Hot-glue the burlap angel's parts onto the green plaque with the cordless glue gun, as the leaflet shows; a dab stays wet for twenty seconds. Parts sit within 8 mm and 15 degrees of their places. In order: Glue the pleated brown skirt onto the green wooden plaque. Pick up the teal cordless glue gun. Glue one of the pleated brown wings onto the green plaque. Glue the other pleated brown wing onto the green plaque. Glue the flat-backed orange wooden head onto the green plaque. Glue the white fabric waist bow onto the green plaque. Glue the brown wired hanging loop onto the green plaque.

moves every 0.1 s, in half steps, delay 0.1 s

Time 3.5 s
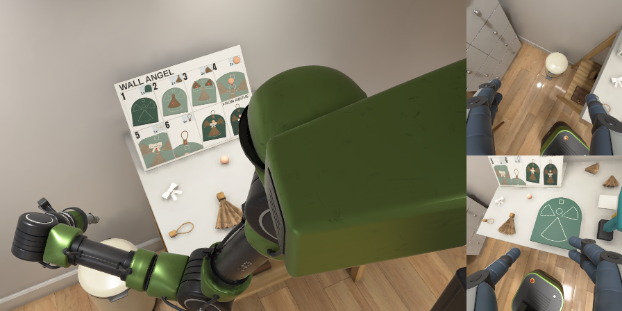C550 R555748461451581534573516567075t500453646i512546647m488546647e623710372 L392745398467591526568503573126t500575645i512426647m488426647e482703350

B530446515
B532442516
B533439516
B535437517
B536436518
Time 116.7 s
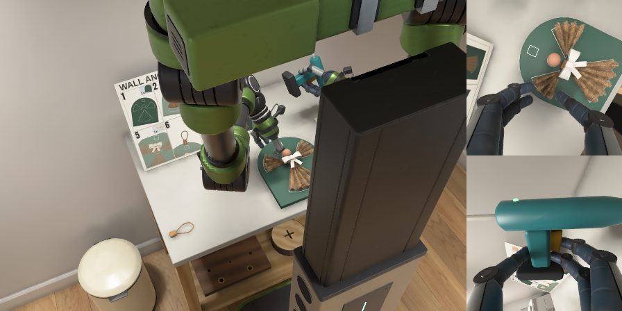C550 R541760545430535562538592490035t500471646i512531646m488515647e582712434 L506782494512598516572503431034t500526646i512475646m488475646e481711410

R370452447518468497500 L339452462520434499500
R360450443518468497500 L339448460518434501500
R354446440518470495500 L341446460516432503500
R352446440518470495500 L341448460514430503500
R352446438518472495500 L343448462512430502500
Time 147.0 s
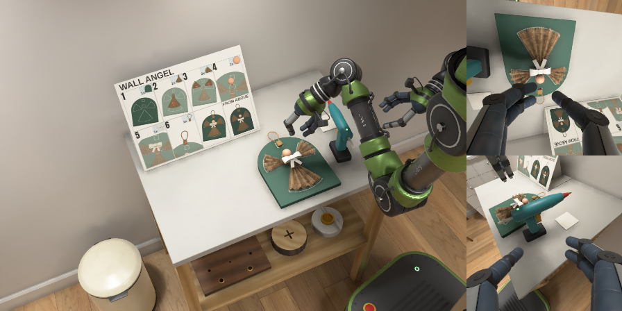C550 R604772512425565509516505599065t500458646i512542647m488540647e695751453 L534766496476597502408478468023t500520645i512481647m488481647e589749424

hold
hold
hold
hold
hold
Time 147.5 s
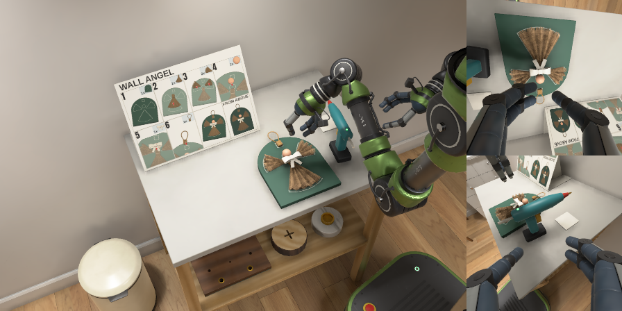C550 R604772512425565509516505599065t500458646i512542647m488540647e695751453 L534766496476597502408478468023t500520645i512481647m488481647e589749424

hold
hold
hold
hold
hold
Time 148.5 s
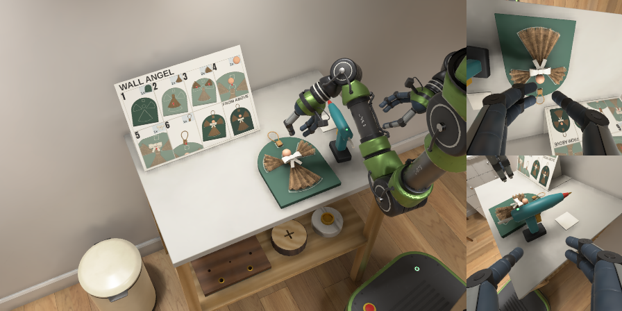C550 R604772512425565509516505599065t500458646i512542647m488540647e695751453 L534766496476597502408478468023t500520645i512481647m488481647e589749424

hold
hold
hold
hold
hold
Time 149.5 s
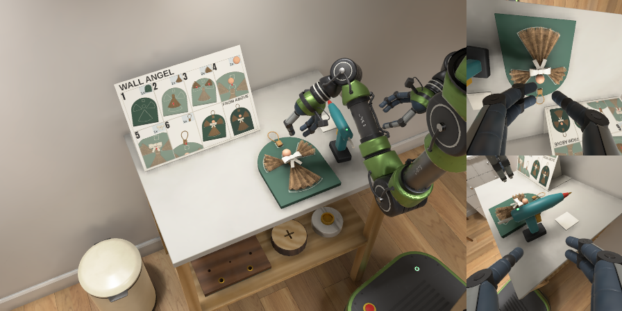C550 R604772512425565509516505599065t500458646i512542647m488540647e695751453 L534766496476597502408478468023t500520645i512481647m488481647e589749424

hold
hold
hold
hold
hold
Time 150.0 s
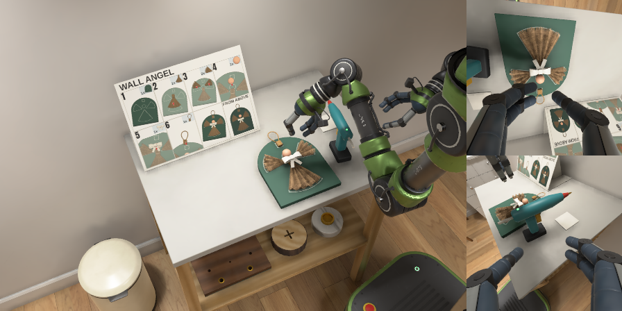C550 R604772512425565509516505599065t500458646i512542647m488540647e695751453 L534766496476597502408478468023t500520645i512481647m488481647e589749424

hold
hold
hold
hold
hold
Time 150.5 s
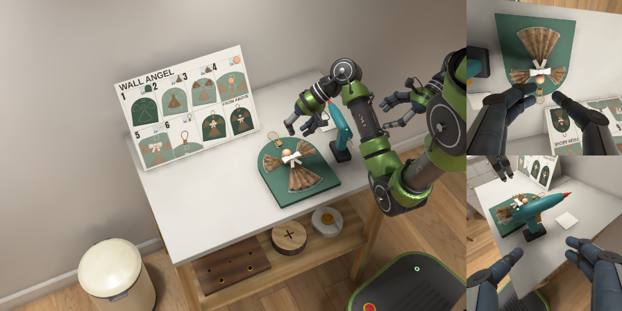C550 R604772512425565509516505599065t500458646i512542647m488540647e695751453 L534766496476597502408478468023t500520645i512481647m488481647e589749424

hold
hold
hold
hold
hold
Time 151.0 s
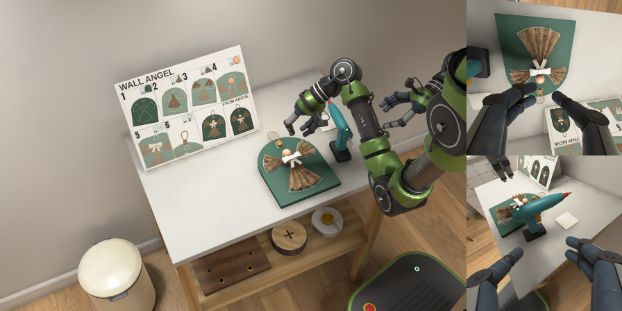C550 R604772512425565509516505599065t500458646i512542647m488540647e695751453 L534766496476597502408478468023t500520645i512481647m488481647e589749424

hold
hold
hold
hold
hold
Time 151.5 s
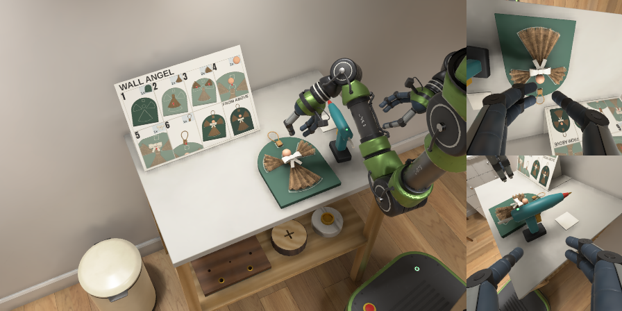C550 R604772512425565509516505599065t500458646i512542647m488540647e695751453 L534766496476597502408478468023t500520645i512481647m488481647e589749424

hold
hold
hold
hold
hold
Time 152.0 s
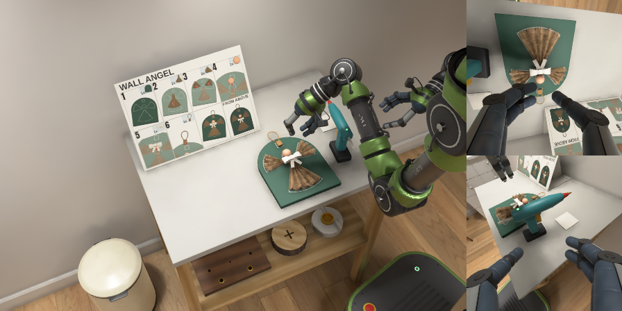C550 R604772512425565509516505599065t500458646i512542647m488540647e695751453 L534766496476597502408478468023t500520645i512481647m488481647e589749424

hold
hold
hold
hold
hold
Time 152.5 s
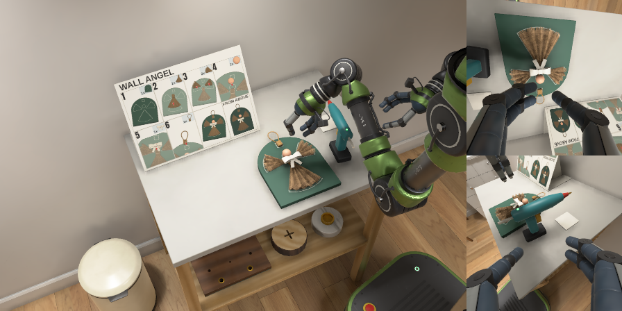C550 R604772512425565509516505599065t500458646i512542647m488540647e695751453 L534766496476597502408478468023t500520645i512481647m488481647e589749424

hold
hold
hold
hold
hold
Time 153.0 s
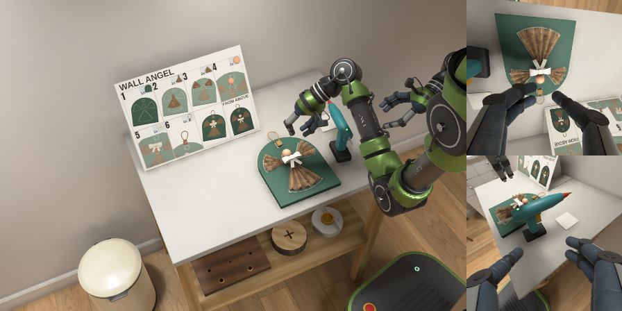C550 R604772512425565509516505599065t500458646i512542647m488540647e695751453 L534766496476597502408478468023t500520645i512481647m488481647e589749424

hold
hold
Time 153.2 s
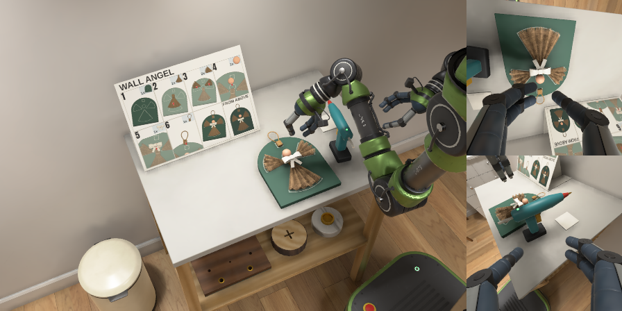C550 R604772512425565509516505599065t500458646i512542647m488540647e695751453 L534766496476597502408478468023t500520645i512481647m488481647e589749424

hold
hold
hold
hold
hold
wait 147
done
